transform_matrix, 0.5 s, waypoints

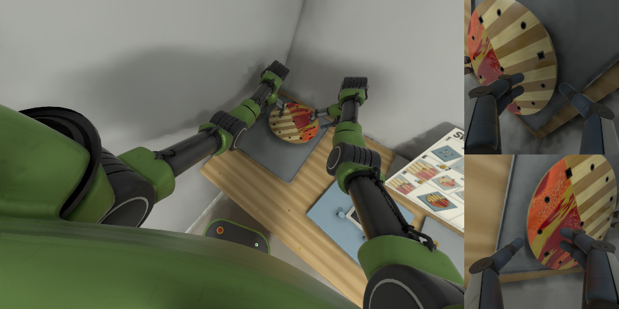R 742 -194 909, -4 42 -91, -8 90 42, 55, tips 0 -37 145, 12 36 146, -12 36 147. L 722 27 910, 3 -42 -91, -8 90 -42, 55, tips 0 37 145, 12 -36 147, -12 -36 147. Base. Camera 96 21 1615, 43 16 -89, 34 -94 0
right matrix: -0.996 -0.081 -0.035 0.742 -0.088 0.903 0.420 -0.194 -0.002 0.422 -0.907 0.909; gripper: 0.055; thumb: 0.000 -0.037 0.145; index: 0.012 0.036 0.146; middle: -0.012 0.036 0.147
left matrix: -0.996 -0.078 0.034 0.722 -0.085 0.902 -0.423 0.027 0.003 -0.424 -0.906 0.910; gripper: 0.055; thumb: 0.000 0.037 0.145; index: 0.012 -0.036 0.147; middle: -0.012 -0.036 0.147
base: 0.000 0.000 0.000

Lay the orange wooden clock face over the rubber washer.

right matrix: -0.996 -0.080 -0.034 0.741 -0.087 0.903 0.420 -0.180 -0.003 0.421 -0.907 0.888; gripper: 0.056; thumb: 0.000 -0.038 0.145; index: 0.012 0.035 0.147
left matrix: -0.996 -0.080 0.042 0.724 -0.090 0.902 -0.422 0.013 -0.005 -0.424 -0.906 0.888; gripper: 0.056
base: 0.000 0.001 0.001
